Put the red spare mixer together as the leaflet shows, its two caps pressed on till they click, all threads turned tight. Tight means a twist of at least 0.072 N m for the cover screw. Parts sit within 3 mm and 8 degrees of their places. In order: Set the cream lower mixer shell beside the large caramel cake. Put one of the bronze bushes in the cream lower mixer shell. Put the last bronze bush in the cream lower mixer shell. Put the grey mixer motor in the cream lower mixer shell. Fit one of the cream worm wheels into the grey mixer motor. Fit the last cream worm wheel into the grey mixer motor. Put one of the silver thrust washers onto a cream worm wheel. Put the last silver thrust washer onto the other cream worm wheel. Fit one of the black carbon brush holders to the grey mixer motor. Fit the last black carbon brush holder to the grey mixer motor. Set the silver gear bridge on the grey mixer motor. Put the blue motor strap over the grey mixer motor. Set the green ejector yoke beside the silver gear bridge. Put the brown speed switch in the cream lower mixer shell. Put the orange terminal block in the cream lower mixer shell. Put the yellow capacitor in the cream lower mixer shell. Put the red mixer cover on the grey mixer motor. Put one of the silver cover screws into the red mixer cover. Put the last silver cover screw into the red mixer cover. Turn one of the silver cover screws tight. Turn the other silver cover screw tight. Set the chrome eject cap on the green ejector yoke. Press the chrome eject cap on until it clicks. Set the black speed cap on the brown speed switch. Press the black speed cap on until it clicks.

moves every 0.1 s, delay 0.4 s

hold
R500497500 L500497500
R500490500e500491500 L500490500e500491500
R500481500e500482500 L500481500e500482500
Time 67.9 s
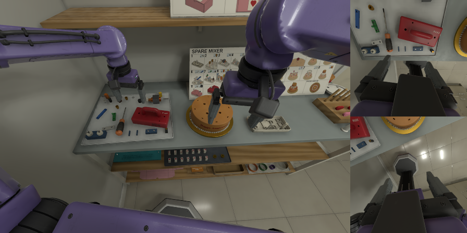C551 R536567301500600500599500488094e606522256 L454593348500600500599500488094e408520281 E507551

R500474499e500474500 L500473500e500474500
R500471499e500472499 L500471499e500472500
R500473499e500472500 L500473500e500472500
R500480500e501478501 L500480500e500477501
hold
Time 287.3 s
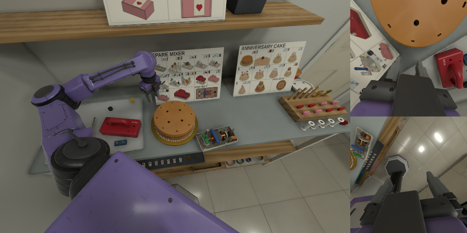C555 R606566254500600500586500449094e619549181 L468628370501600501436502423042e400580322 E531555

L441510527500516501500
L454521521500513501500
L470530514500510501500
L484531507500506501500
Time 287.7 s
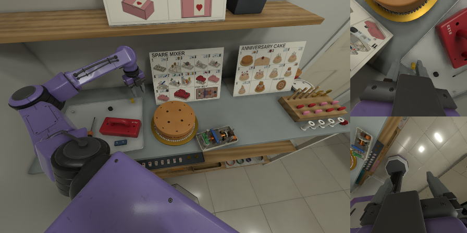C555 R606566254500600500586500448094e619549181 L447628380501600500422501437042e394575315 E531555

L494527503
L498520501
L500516499
L500510499
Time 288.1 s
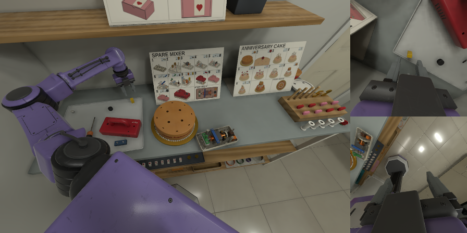C555 R606565254500600500586500448094e620549181 L433633386500600500415500448042e392574313 E531555

hold
hold
hold
hold
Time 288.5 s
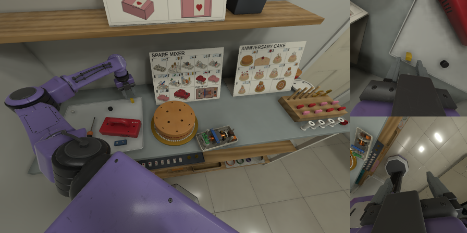C555 R606566254500600500586500448094e619549181 L431642387500600500413500450042e392575314 E531555

L500505500500499500488
L500511501500498499500
L499515501500497499500
L499515501500497500500
L500510500
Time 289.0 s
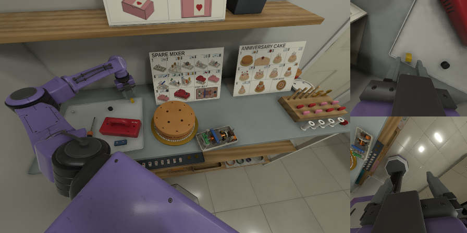C555 R606566254500600500586500448094e619549181 L431643387500600500413500450042e392575314 E531555

L500506500500498500500
hold
L500500500500499500470
L500500500500500500500
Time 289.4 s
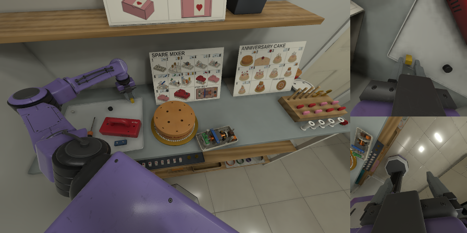C555 R606565254500600500586500448094e619549181 L431647387500600500415500447030e393576314 E531555

hold
hold
hold
hold
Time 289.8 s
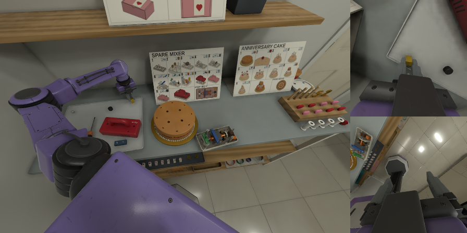C555 R606565254500600500586500448094e619549181 L431648387500600500416500446017e393576314 E531555

L500494500
L501487499
L510478495500501500500
L522473489500502500500
L536470483500503500500
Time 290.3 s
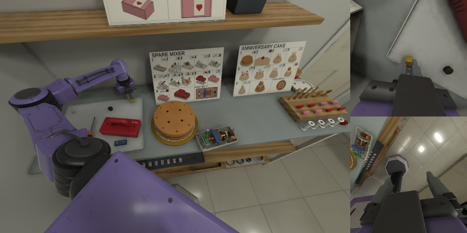C555 R606565254500600500586500448094e619549181 L431648387500600500415500447017e393576314 E531555

L546469479500503500500
L552470477500503500500
L554471476500503500500
L556473476499503500500e514510514
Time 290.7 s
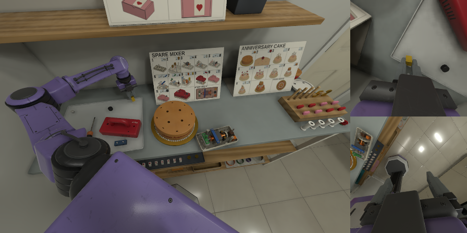C555 R606565254500600500586500448094e620549181 L435641385500600500415500447017e392575314 E531555

L557474476499503500500
L557477476499503500500
L558479477500503500500
L559481477500503500500
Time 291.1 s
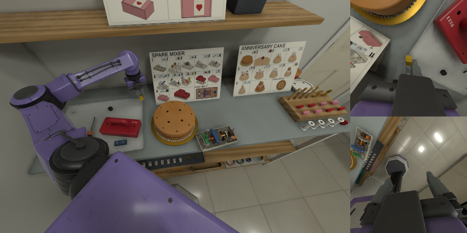C555 R606566254500600500586500448094e619549181 L452631378500600501413500450017e394575316 E531555

L560483477500503500500e535510526
L561486477500503499500e539508526
L562488478500503499500e542508525
L562491478500503499500e546504524
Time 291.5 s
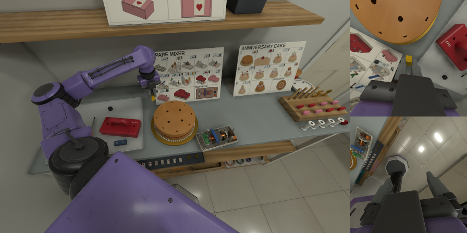C555 R606565254500600500586500448094e619549181 L469624371500600500412500453017e401578323 E531555

L562492478500503500500e549504522
L562494478500503500500e553501520
L563496478500504500500e555500517
L563499478500504499500e556501513
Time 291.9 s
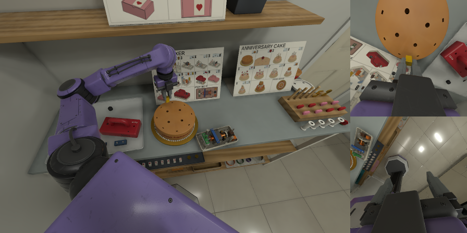C555 R606565254500600500586500449094e619549181 L492619362500600500410500457017e413581331 E531555

L563500478500504499500e557501509
L563502479500503499500e558502505
L563504479500503499500e559503501
L563507479500503499500e559504497
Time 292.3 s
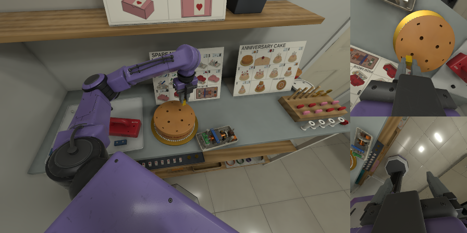C555 R606565254500600500586500448094e619548181 L513617355500600500408499460017e431582339 E531555

L563508479500504499500e559503493
L562510479500504499500e560506488
L561511480501504499500e559505484
L559513480501504499500e556506480
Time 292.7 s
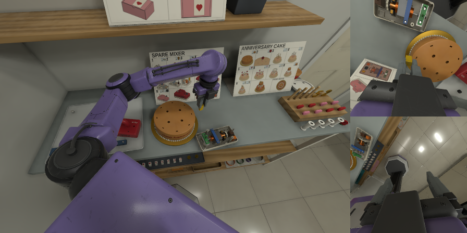C555 R606566254500600500586500449094e619549181 L534618348500600499407500464017e450582341 E531555

L555515481501504499500e553507477
L545515484500504499500
L534514488500503499500
L520510494500502499500
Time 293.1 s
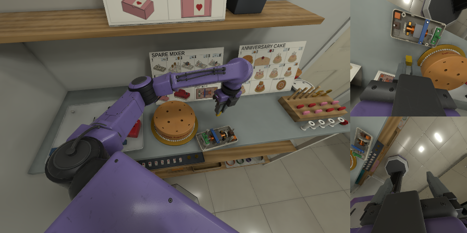C555 R606565254500600500586500448094e619549181 L555621341500600499405499468017e471583338 E531555

hold
hold
hold
hold
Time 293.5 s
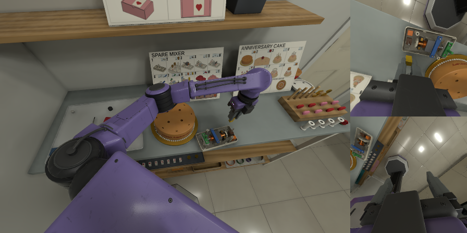C555 R606565254500600500586500448094e619549181 L569625336500600500404500472017e486585331 E531555

hold
L499513501
L498527502
L498539502e497523496
L499542502e498523495
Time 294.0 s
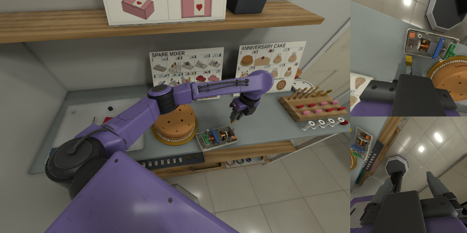C555 R606565254500600500586500448094e619549181 L571626336500600500404500473017e488585329 E531555

L500538501e499521494
L500530500e499514496
L500519499e500510497
L500511498
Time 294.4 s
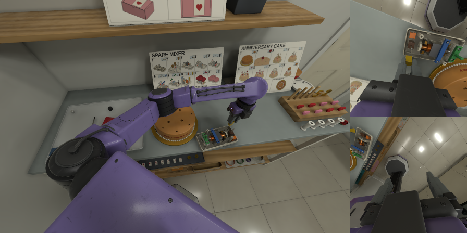C555 R606565254500600500586500448094e619549181 L570635336500600500404500472017e487589329 E531555

L501507498
L501505498
L501504498
L500503499
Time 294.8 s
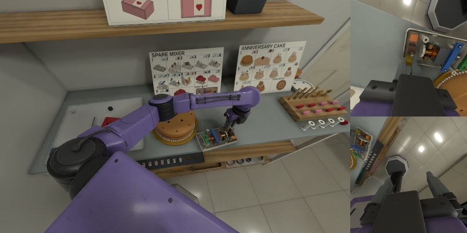C555 R606565254500600500586500449094e619549181 L571645336500600500404500472017e487594327 E531555

hold
hold
hold
hold
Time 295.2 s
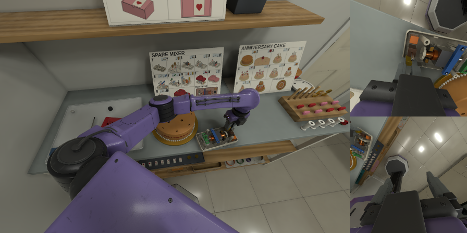C555 R606565254500600500586500448094e619549181 L571646336500600500404500472017e487595327 E531555

L500500500
hold
L500500500
hold
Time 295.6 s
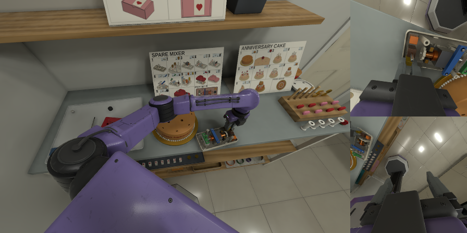C555 R606565254500600500586500448094e619549181 L571647335500600500404500472017e487596327 E531555

L500501500
L500502501
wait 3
L500500500501500500510
L500500500501500500505
L500498500
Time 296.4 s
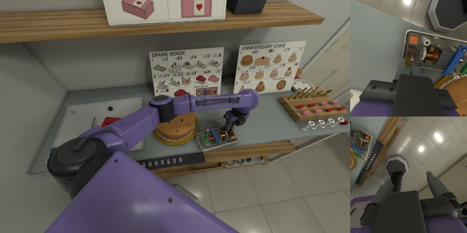C555 R606565254500600500586500448094e619549181 L571647336500600500404500472017e487596327 E531555

L500492500
L500484500
L500475500e501490503
L499469500e501487504
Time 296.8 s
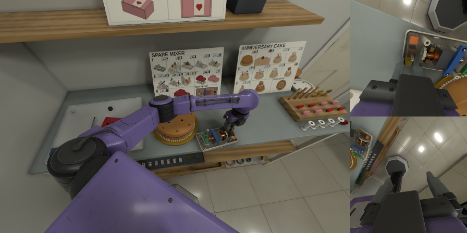C555 R606565254500600500586500448094e619549181 L571647336500600500404500473022e487596327 E531555

L495461500500498500500e497484507
L488457500500495500500
L471459500500491500500
L454466501499487501524e457482525
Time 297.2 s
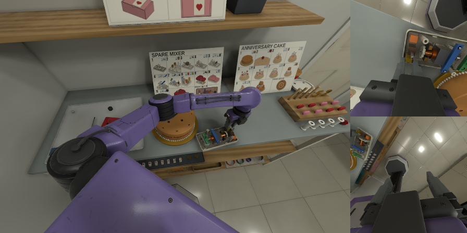C555 R606565254500600500586500448094e619549181 L571643336500600501404500473022e487594327 E531555

L439479502499485501500e443489526
L432489502499484501500e435493523
L429497501499484501500e431496518
L428500500499483501500e430496512
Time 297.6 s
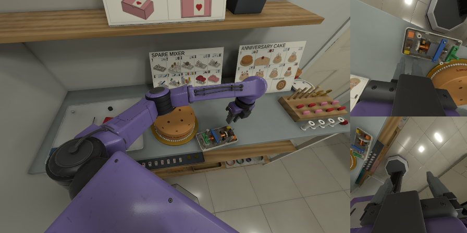C555 R606565254500600500586500449094e619549181 L567630336501600501405501468022e484588331 E531555

L428501500499483501500e429497506
L428501500499483501500e430496500
L428501501499483501500
L428501501499484501500
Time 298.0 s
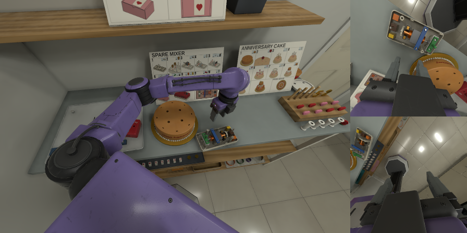C555 R606565254500600500586500448094e619549181 L547624336501600501412501452046e464585339 E531555

L428501501499484501500
L428501500499484501500e430490476
L428501500499483501500e431489469
L428501500499483501500e431489461
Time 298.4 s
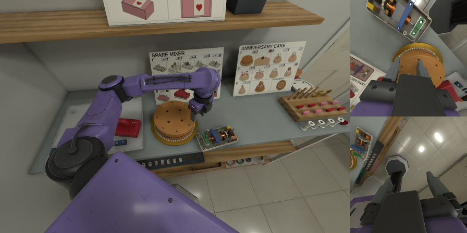C555 R606566254500600500586500449094e619549181 L523624337501600501423501436046e440584340 E531555

L428500501500483501500
L428500501500483501500
L428500501500483501500
L428500500499483501500
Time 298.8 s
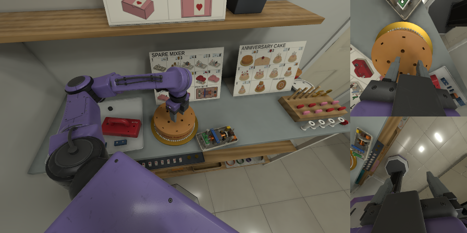C555 R606565254500600500586500448094e619548181 L500624337501600500436501423046e416580333 E531555

L429500500499484501500
L429500501499484501500
L429500501500484500500
L429501501500483500500
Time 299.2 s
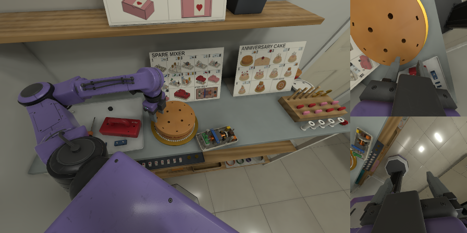C555 R606565254500600500586500449094e619549181 L479625337501600501450501413046e395574316 E531555

L432501500500484500500
L438502500500485501500
L451506500500488501500
L465510501500492501500
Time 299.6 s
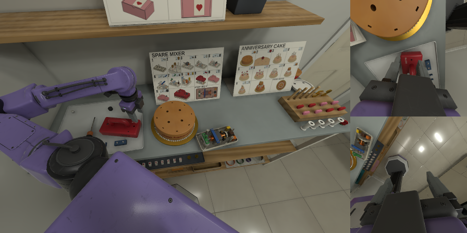C555 R606566254500600500586500448094e619549181 L455625338500600500467500405046e381566293 E531555

L481509501
hold
L497502500500499501500
hold
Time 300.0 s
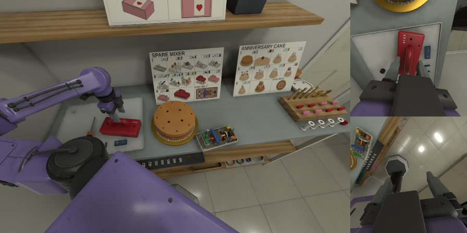C555 R606565254500600500586500448094e619549181 L432625338501600500487500401046e378563274 E531555

hold
L500500500
L500505500500500500488
L501513500
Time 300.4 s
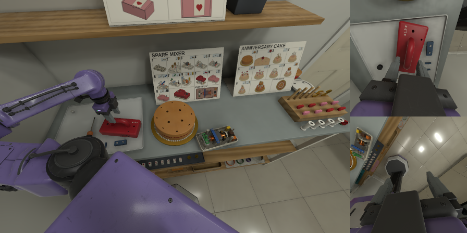C555 R606565254500600500586500448094e619549181 L427628338500600500490500400046e378563270 E531555

L501522500
L501526500
L500523500
hold
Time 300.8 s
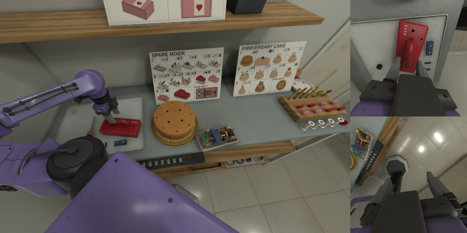C555 R606566254500600500586500448094e619549181 L426628338499600500491500400034e378563271 E531555

L500506500
hold
L500500500500500499466
hold
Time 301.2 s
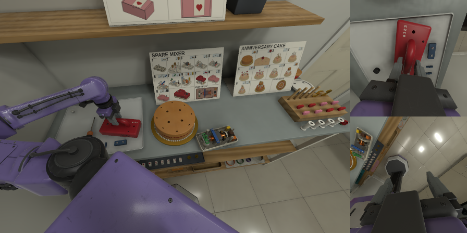C555 R606565254500600500586500448094e619549181 L427636338500600500491500400034e377564272 E531555

hold
L500500500500500500500
hold
hold
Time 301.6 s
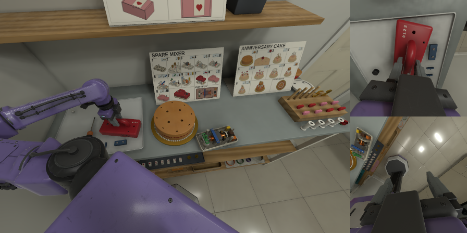C555 R606566254500600500586500448094e619549181 L427637338500600500491500400022e377564272 E531555

L500494500
L500486500
L502472500
L506460499
L515450498500498500500
L526446497500496500500
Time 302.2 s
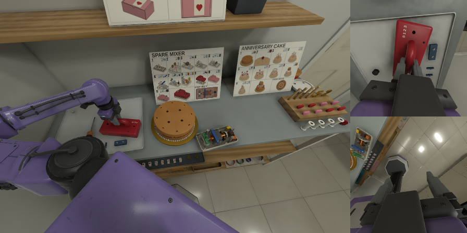C555 R606565254500600500586500448094e619549181 L427637338500600500491500400021e377564272 E531555

L540451496500495500500
L552459496500495500500
L561472495499495500500
L566482494499494500500e514510565
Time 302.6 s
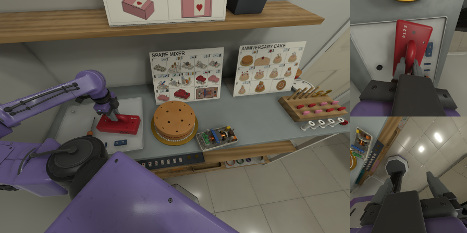C555 R606565254500600500586500448094e620549181 L428625338500600500492500400021e378563271 E531555

L568491493500494499500e522523572
L569496491500494499500e530532576
L569498489500494499500
L568499486500494500500
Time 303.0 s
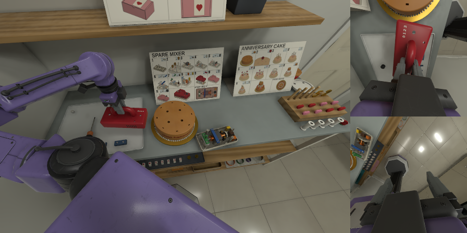C555 R606565254500600500586500448094e619549181 L441612337500600500497500400021e379560283 E531555

L568499482500494500500
L567499478501494499500
L565499474500495499500
L563499470500494499500
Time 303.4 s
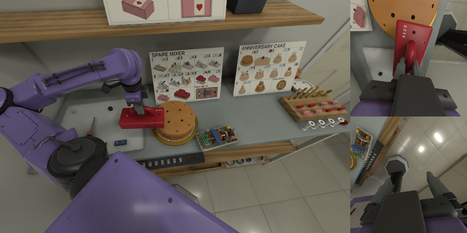C555 R606565254500600500586500448094e619549181 L466609334500600500504500400021e388569308 E531555

L561499466500494500500e571500536
L560499463500494500500e570498530
L558499460500494500500e572497523
L556500458500494499500
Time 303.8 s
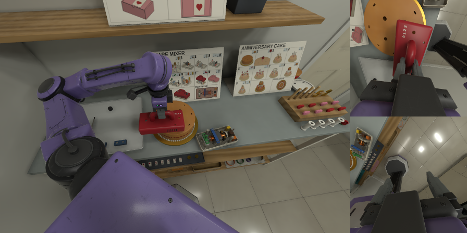C555 R606565254500600500586500448094e619549181 L488608327500600500511500401021e408576328 E531555

L555499456500494499500
L554500457500495499500e571490503
L551504459499495499500e566496498
L545509463499495499500e558501495
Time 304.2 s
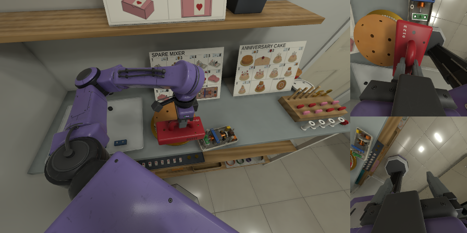C555 R606565254500600500586500448094e619549181 L506608318499600500517500401021e432575339 E531555

L533516473499496499500e541508493
L519520484e525514494
L508516493499498499500
L502510498
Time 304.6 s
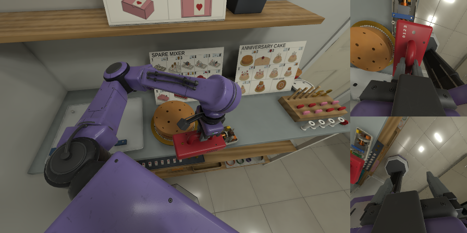C555 R606565254500600500586500448094e619548181 L527609302499600501523501403021e456572341 E531555

hold
L500500500500500500500
hold
hold
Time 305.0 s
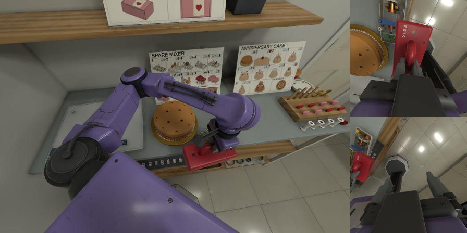C555 R606566254500600500586500449094e619549181 L535615295499600500527500404021e466576340 E531555

L506500510
L514500521
L522500532e506506498
L527499539e509508497
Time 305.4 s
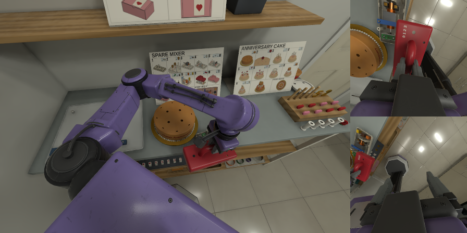C555 R606566254500600500586500448094e619549181 L536615295500600500527500404021e466576340 E531555

L529500542e509509497
L529500543e512506496
L527501541e512505496
L525501537501500500500e514505495
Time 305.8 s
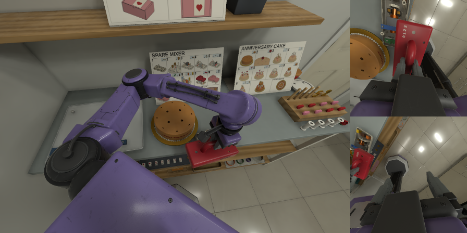C555 R606566254500600500586500448094e619549181 L538615299500600500527500404021e467577339 E531555

L520502529
L514503521
L508512512
L503521505
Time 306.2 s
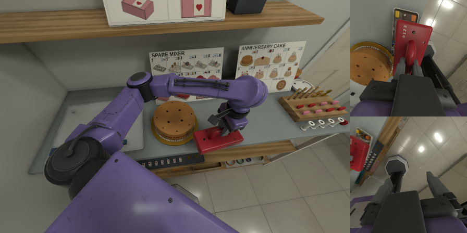C555 R606565254500600500586500448094e619549181 L549616314499600499527499404021e471579338 E531555

L501525501e499520497
L500522500
L500515500
L500510500
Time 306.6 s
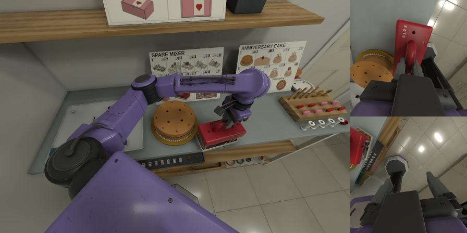C555 R606565254500600500586500448094e619549181 L554617322499600500527500404021e474581337 E531555

L500506500
L500504499
L499503500
L499503500
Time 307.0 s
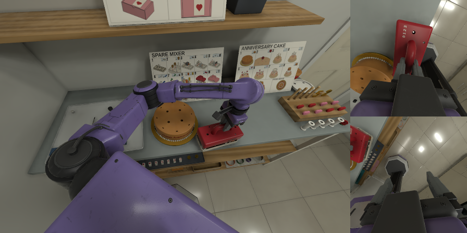C555 R606566254500600500586500449094e619549181 L555625323499600500527500404021e474587336 E531555

hold
hold
hold
L500499499
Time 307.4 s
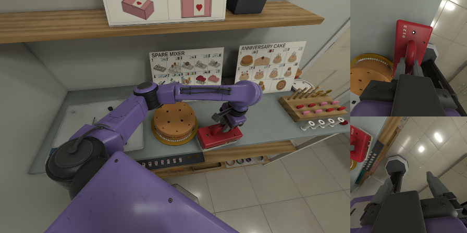C555 R606566254500600500586500449094e619549181 L555627323499600500527500404021e474588336 E531555

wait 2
L500499500
hold
L500502500
L500505500
L500507500
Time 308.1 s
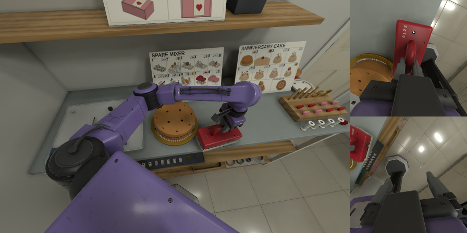C555 R606566254500600500586500448094e619549181 L555628323499600500527500404021e474588336 E531555

L500507500
L500507500
L499507500e499509498
Le500508498
hold
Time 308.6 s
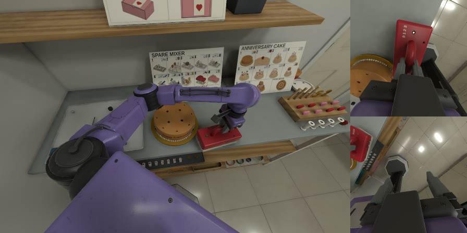C555 R606566254500600500586500448094e619549181 L555629323499600500527500404021e474589336 E531555

hold
hold
L500500499500500500510
L500500500500500500505
